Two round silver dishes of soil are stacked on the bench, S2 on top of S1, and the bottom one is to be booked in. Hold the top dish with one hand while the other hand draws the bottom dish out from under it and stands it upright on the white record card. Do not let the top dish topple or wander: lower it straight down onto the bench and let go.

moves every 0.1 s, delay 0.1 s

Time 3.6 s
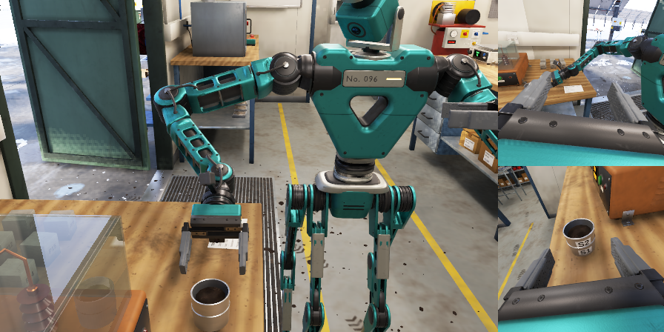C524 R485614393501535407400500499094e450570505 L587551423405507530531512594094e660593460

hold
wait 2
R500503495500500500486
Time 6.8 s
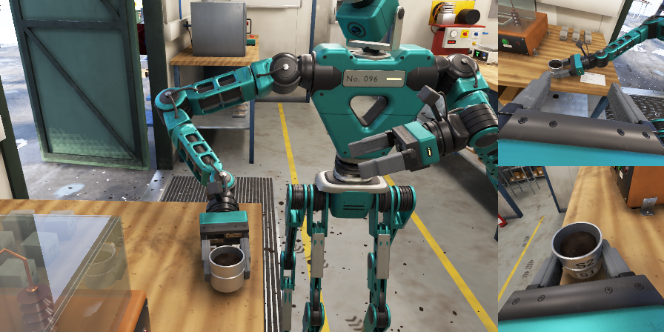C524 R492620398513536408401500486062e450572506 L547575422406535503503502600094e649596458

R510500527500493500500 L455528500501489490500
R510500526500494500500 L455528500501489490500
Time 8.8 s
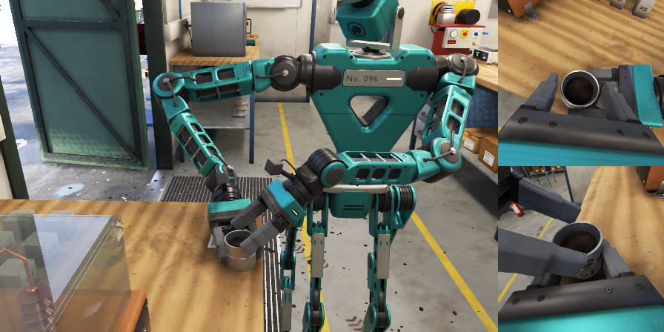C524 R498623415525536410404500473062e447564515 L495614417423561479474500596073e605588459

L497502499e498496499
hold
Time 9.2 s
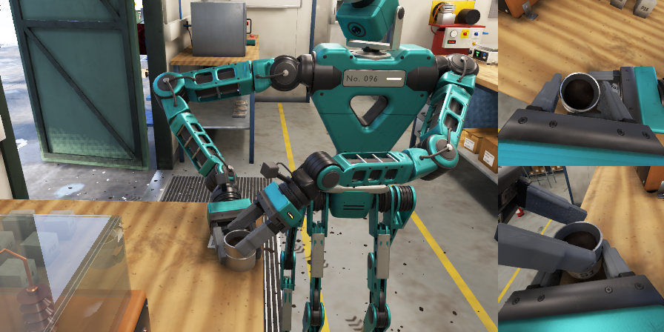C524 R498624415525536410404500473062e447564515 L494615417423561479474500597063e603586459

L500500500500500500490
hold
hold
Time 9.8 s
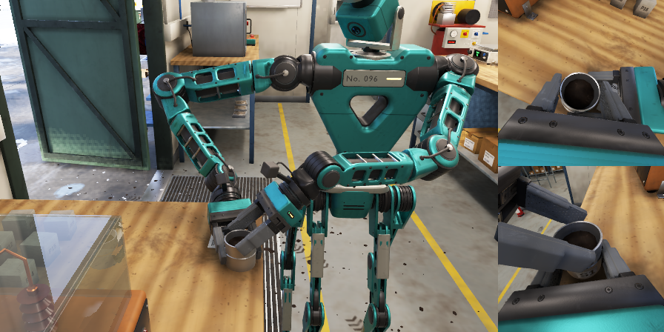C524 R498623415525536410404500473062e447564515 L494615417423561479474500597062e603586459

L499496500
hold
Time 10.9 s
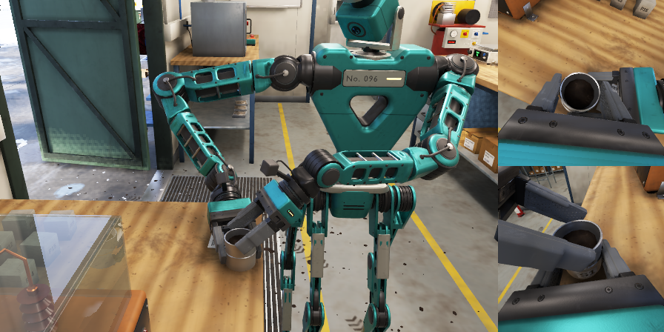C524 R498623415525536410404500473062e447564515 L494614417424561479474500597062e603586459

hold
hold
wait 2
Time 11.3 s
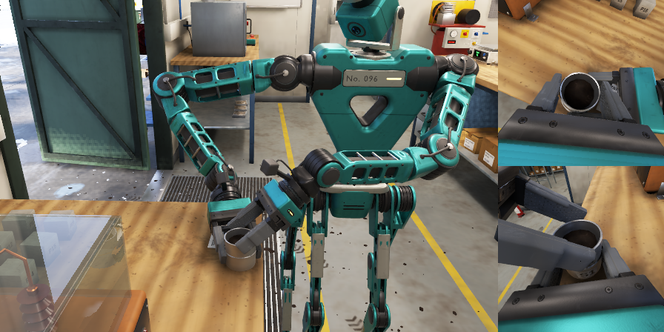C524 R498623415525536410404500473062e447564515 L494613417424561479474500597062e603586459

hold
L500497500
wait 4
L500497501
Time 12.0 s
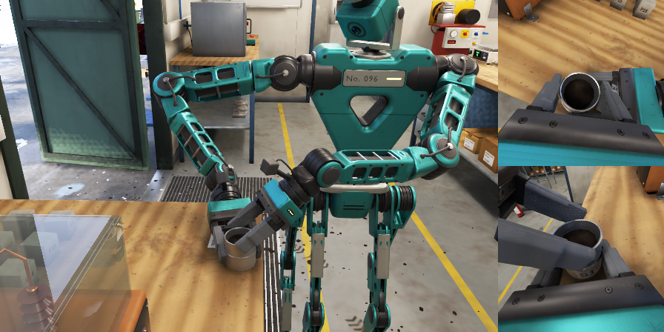C524 R498623415525536410404500473062e447564515 L494613417424561479474500597062e603586459

hold
hold
hold
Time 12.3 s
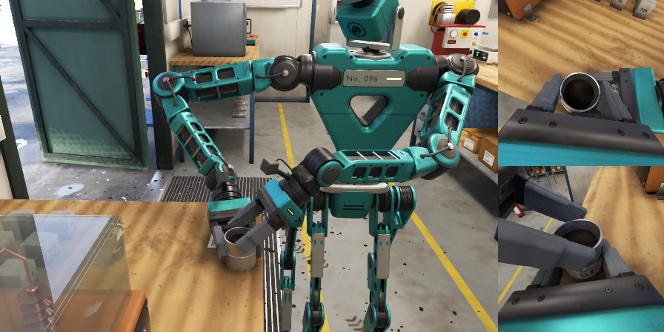C524 R498623415525535410404500473062e447563515 L494613417424561479474500597062e603586459

hold
L499497500
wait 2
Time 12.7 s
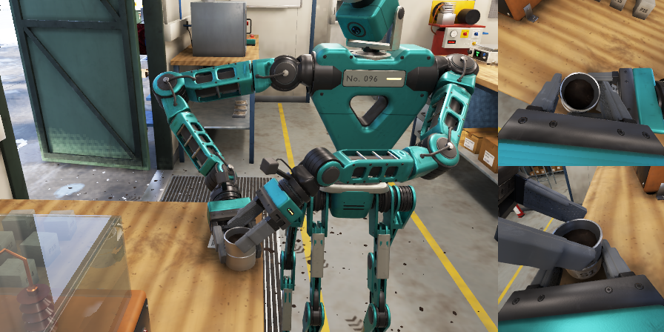C524 R497623415525535410404500473062e447563515 L494613417424561479474500597062e603585459

L500497501
hold
R500504501
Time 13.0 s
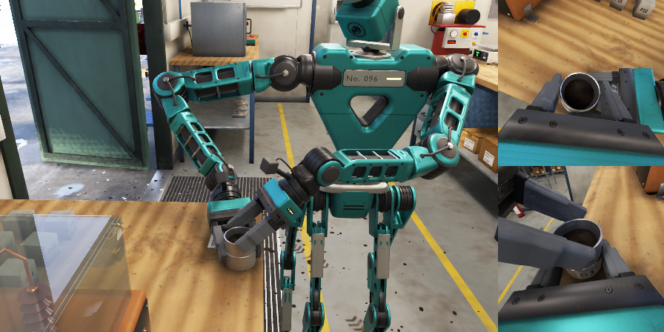C524 R498623415525535410404500473062e447563515 L494613417424561479474500597062e603585459

L501499498
hold
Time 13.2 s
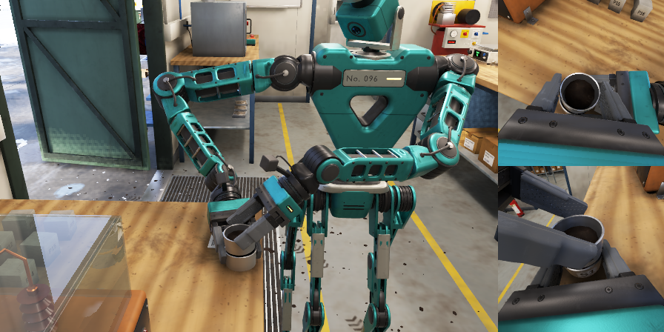C524 R498623415525536410404500473062e447564515 L494611417423561479474500597063e603585459

hold
L501501500
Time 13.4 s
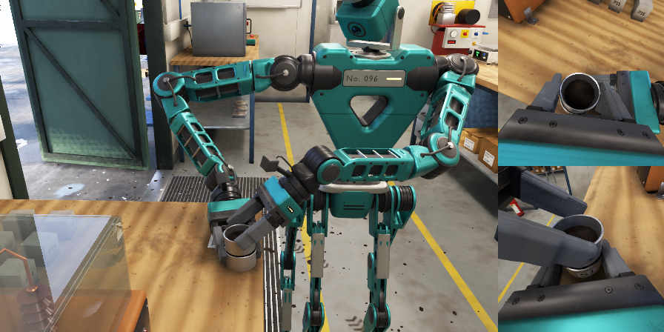C524 R498623415525536410404500473062e447564515 L494612417423561479474500597063e603585459

hold
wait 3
R498500507 L500496500
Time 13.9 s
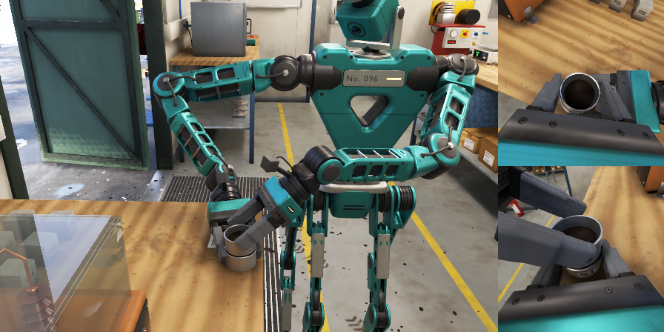C524 R498623415525536410404500473062e447564515 L494612417423561479474500597063e603585459

R496498514 L500494500
R495498520 L500495500
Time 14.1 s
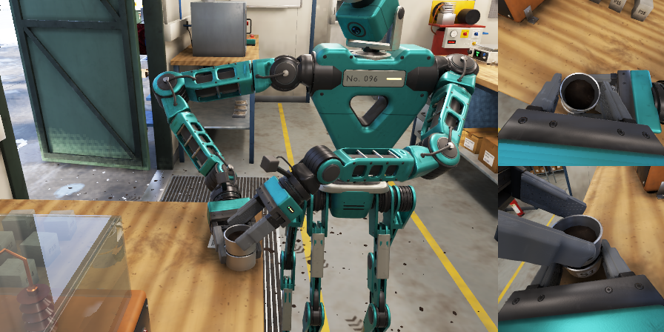C524 R497623416525536410404500473062e447563515 L494611417423561479474500597063e603585459

R494498523
R494498525500498500500 L500499500
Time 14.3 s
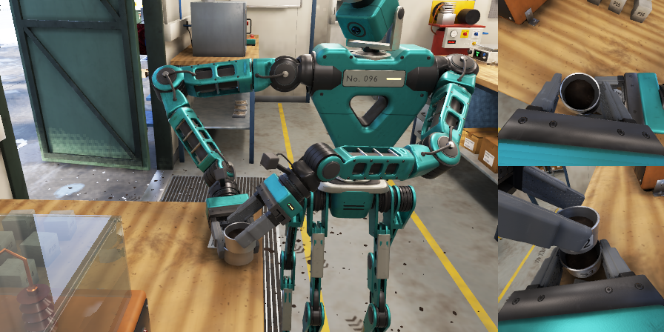C524 R496623420525536410404500473062e447558516 L494610417423561479474500597063e603585458

R494498527500497500500
R493496530
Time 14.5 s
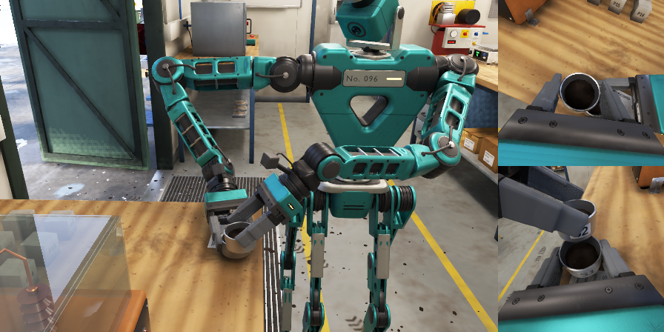C524 R495622426526536411404500472062e446553517 L494610417423561479474500597063e603585458

R492494531 L500501500
R493496528 L500506500
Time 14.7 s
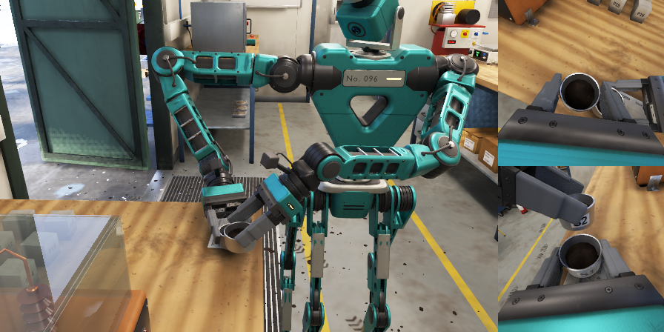C524 R493622432527536411404500471062e446546518 L494610417423561479474500597063e603585458

R494501523 L500513500
R496506514499499500500 L500520500
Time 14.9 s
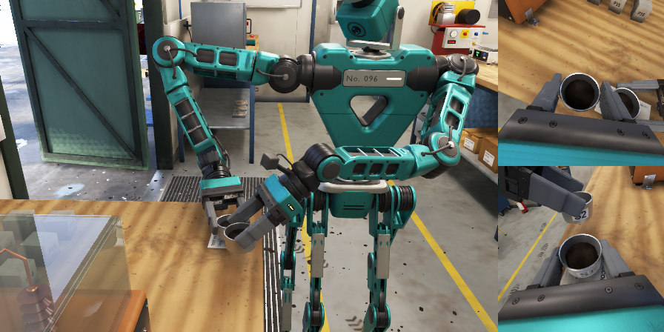C524 R491621439527536411404500471062e447540519 L494611417423561479474500597063e603585459

R498509506 L500523500e500505503
R499506502500500500500 L500519500e501502501
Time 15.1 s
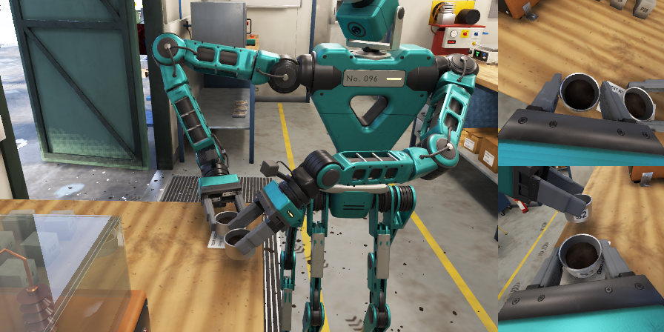C524 R490622442528536411405500470062e447539518 L494615417423561479474500597063e603586460

L501513500e501500499
L501507500
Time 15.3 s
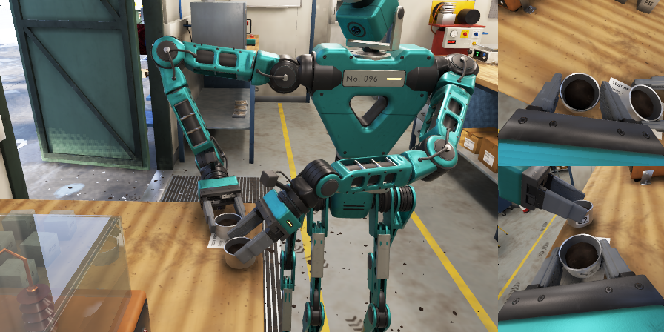C524 R490623443528535411405500470062e447541518 L494620417423561479474500597063e603587460

hold
R500501500
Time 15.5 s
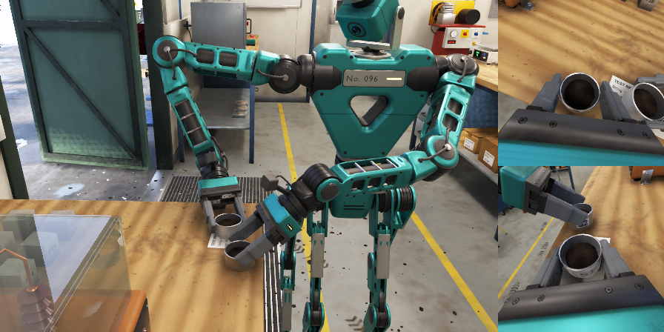C524 R490623443528536411405500470062e447540518 L494621417423560479474500597063e603587460

hold
R500500500
hold
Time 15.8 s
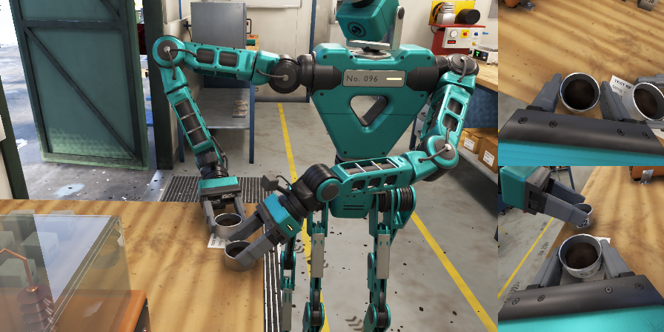C524 R490623443528536411405500470062e447540518 L494621417423560479474500597063e603587460

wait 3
L500501500
hold
hold
R500500500500500500519 L500501500500500500517
hold
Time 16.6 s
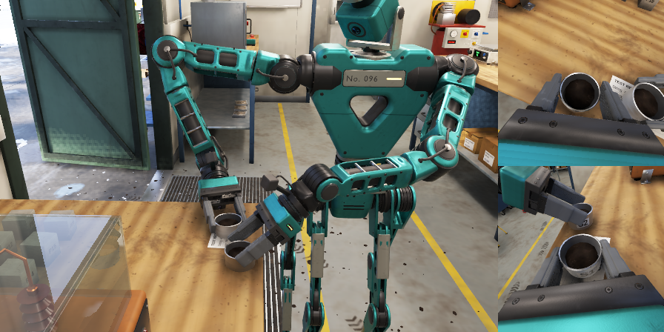C524 R490623443528536411405500470062e447540518 L494621417423560479474500597063e603587460

hold
hold
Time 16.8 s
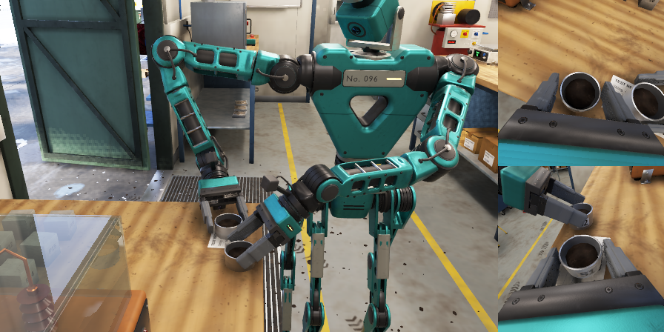C524 R490623443528536411405500470077e447540518 L494622417423561479474500597075e603587460

hold
R499498504 L504497501
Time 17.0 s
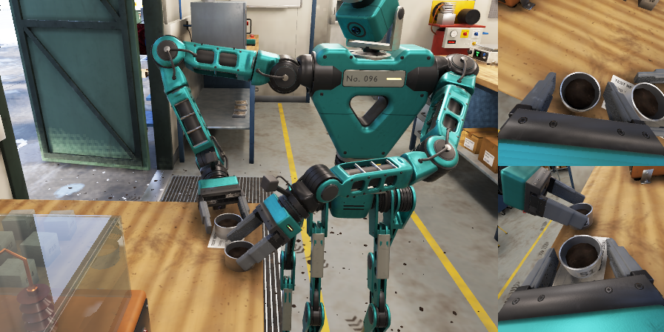C524 R490623443528536411405500470081e447540518 L494622417423561479474500597080e603587460

R497494510 L510492502
R495485517 L520487504
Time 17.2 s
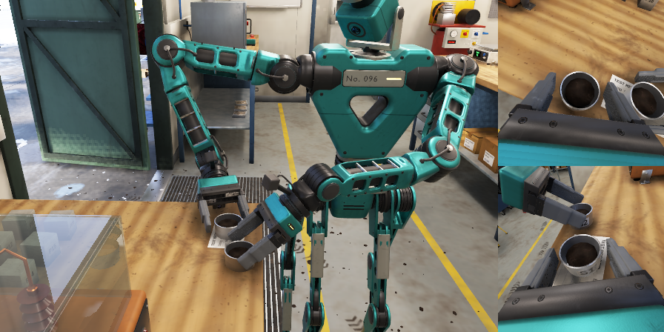C524 R489623444528536411405500470081e447540518 L495621417423561479474500597080e604587459

R494475523 L529482507
R497475511504498501500 L537483508
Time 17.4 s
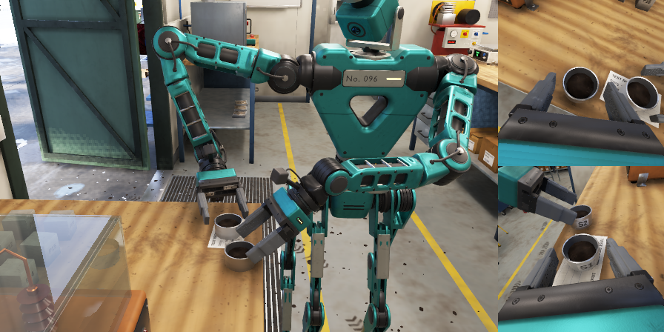C524 R488618449528536411405500470081e448534518 L500617418423561479474500597080e609588457

R502482487509494503500 L543488508501500500500
R505490469512492505500 L547494508
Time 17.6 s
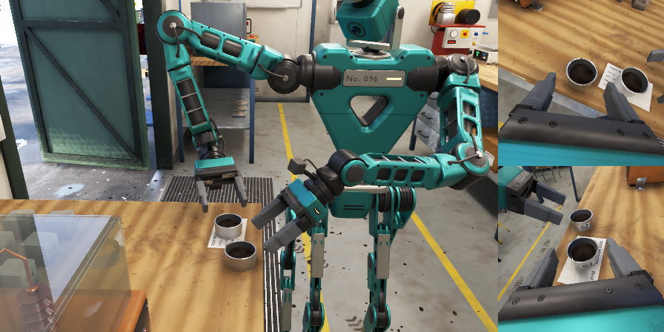C524 R487613450529540413405500468081e451525518 L509614421423560479474500596080e618590455

R507496461514492506500 L549496508
R508498460514492506500 L548496509
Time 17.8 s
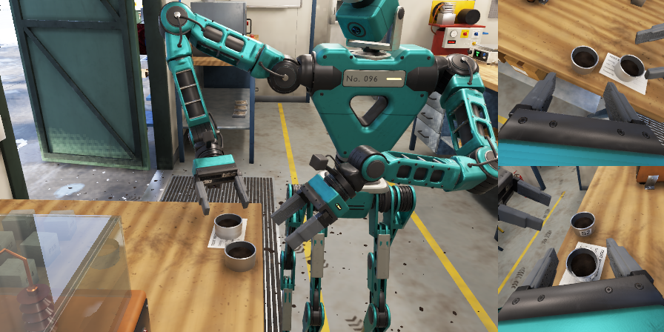C524 R489612442533550420408499462081e453521518 L520613423423561479473500596080e629592455

R508499462513492505500e493516493 L545497508
R505500470510493504500e488532502 L536498506
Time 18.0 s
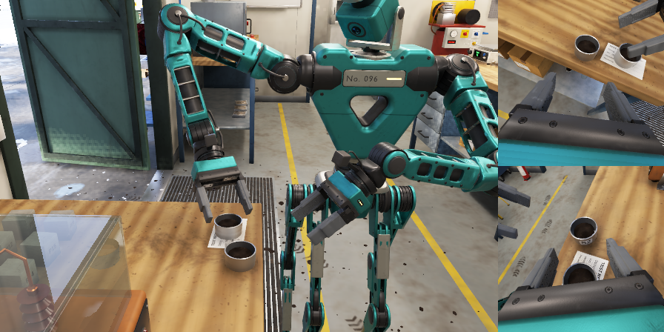C524 R491611433535559427410499456081e452522517 L530612425423561479474500596080e639593455

R502500479508495503500e488539507 L526498505
R501499488e493526504 L514499504
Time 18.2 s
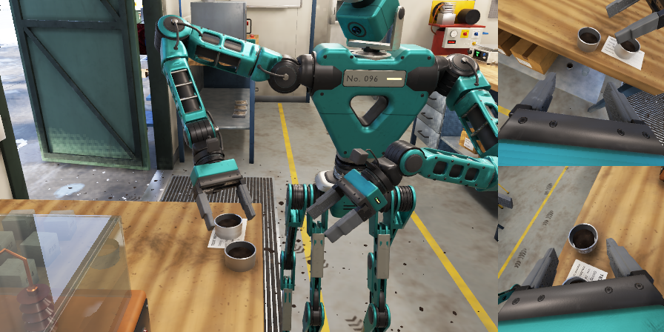C524 R492611427537565434412500452081e450529517 L538611426423561479473500596080e648594457

R500500495502499501500 L506500501
R500500499
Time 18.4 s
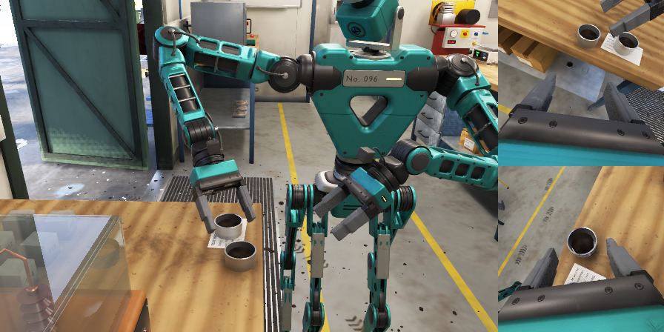C524 R493611425537567436413500450081e448535518 L540611427423561479474500596080e651594458

hold
hold
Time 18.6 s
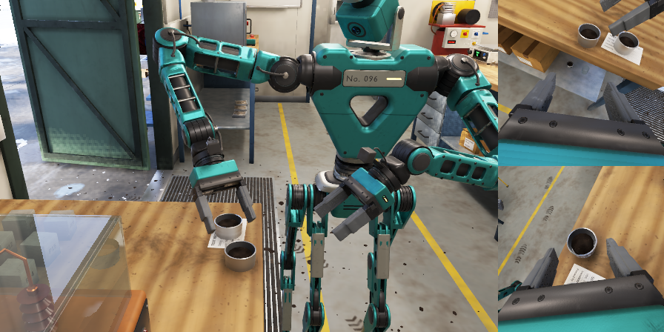C524 R493611425537568436413500450081e448536518 L540611427423561479474500596080e652594458

hold
R503506496
R506512490
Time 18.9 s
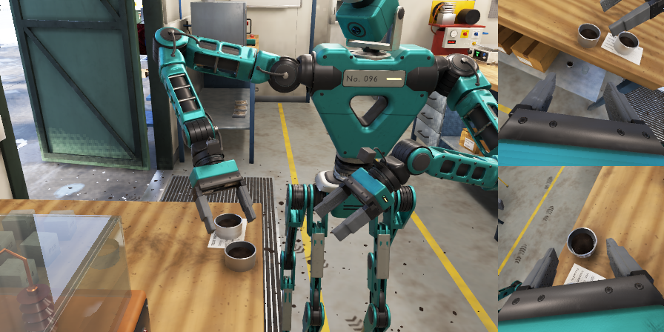C524 R493611425537568436413500450081e448536518 L540611427423561479474500597080e651594458

R508518484
R510520480
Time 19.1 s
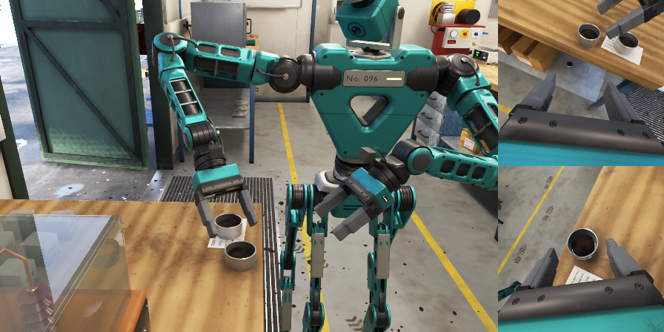C524 R494613423537568436413500450081e447541516 L540611427423561479474500597080e651594458

R508517483
R506511488499501500476
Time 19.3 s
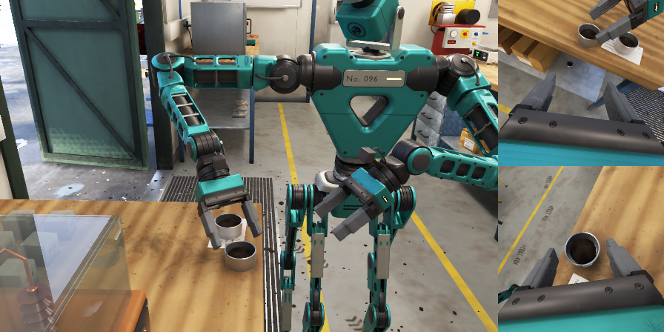C524 R497618418537568436413501450081e446555516 L540611427423561479474500597080e651594458

R503506494 L500500500
R501503498500500500500
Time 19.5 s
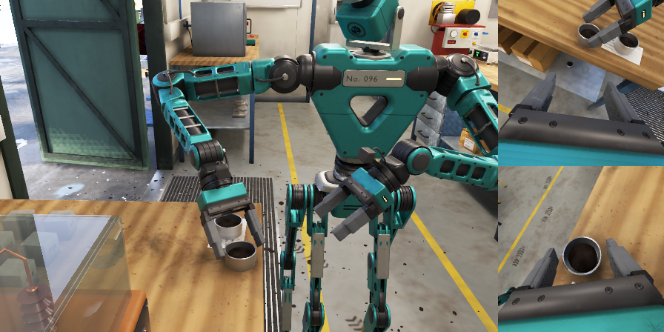C524 R498621416537567436413500451077e447564515 L540611427423561479474500597080e651594458

hold
hold
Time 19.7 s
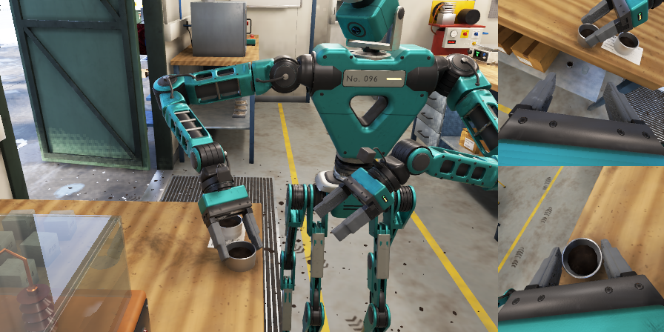C524 R498621415537567436413500451063e448565515 L540611427423561479474500597080e651594458

hold
hold
R501501500500500500490
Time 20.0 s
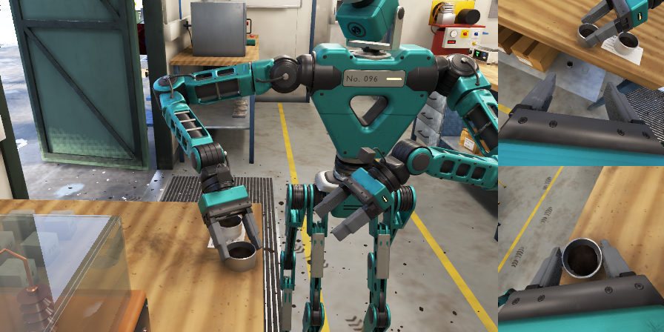C524 R498621415537567436413500451063e448565515 L540611427423561479474500597080e651594458

hold
hold
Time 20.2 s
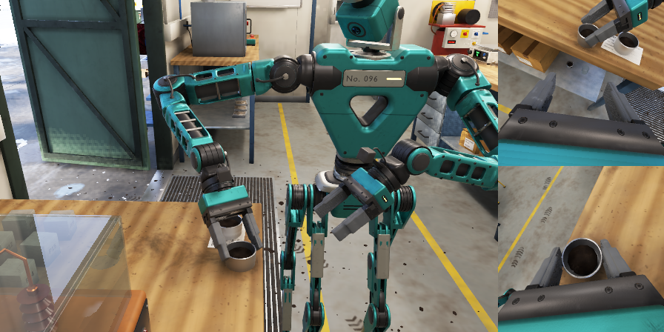C524 R498621415537567436413500451063e448565515 L540611427423561479474500597080e651594458

R500501500
R499497498
R498491493500501500500
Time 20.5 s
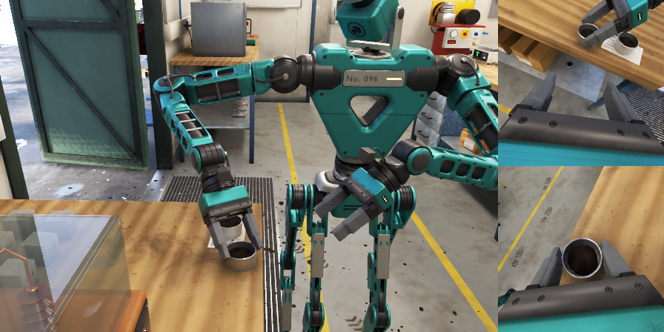C524 R498621415537567436413500451063e448565515 L540611427423561479474500597080e651594458

R494488482500504500500
R489490468500508500500
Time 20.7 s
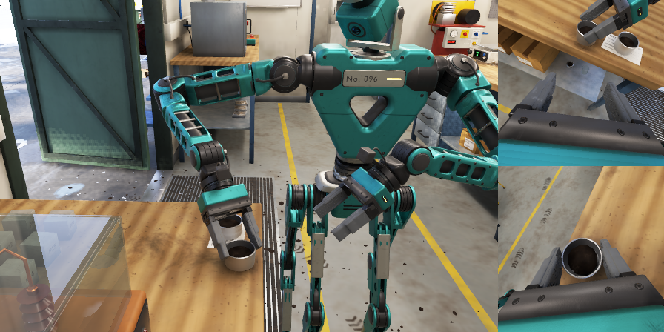C524 R498619413536567435412500452063e448566514 L540611427423561479474500597080e651594458

R485494459500512500500
R484497457500515500500
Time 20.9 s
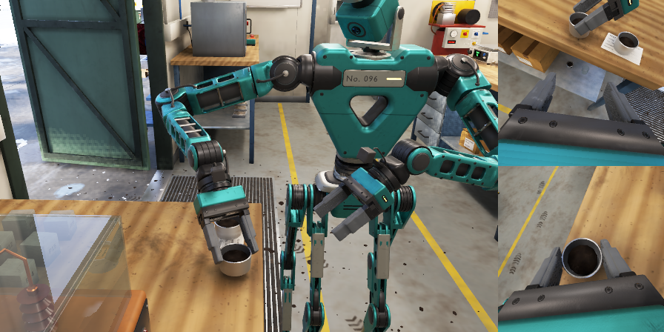C524 R495617405531568433409501458063e450573511 L540611427423561479474500597080e651594458

R485499457499516501500
R485500456499515501500
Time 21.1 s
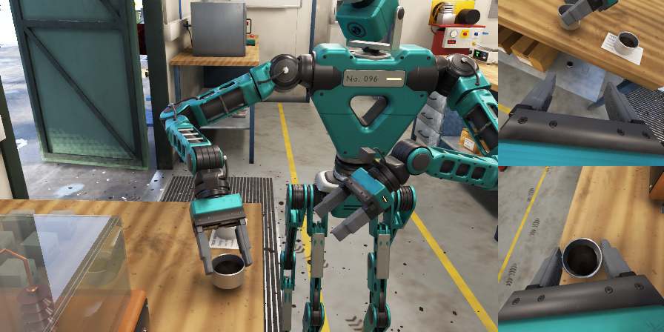C524 R492617395523568430405501469063e454581505 L540611427423561479474500596080e651594458

R486502459500511500500
R488505466500507500500
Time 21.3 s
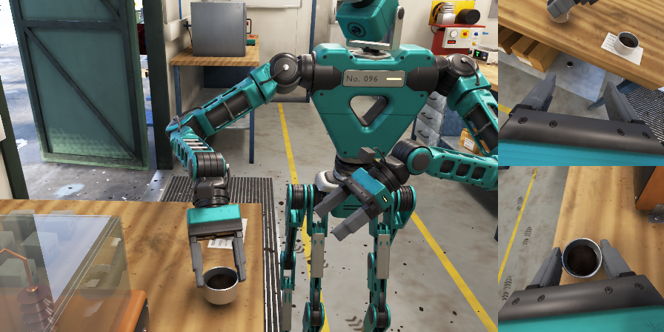C524 R489617385516568428402500479063e459587497 L540611427423561479474500596080e651594458

R491508477499504501500
R495510489
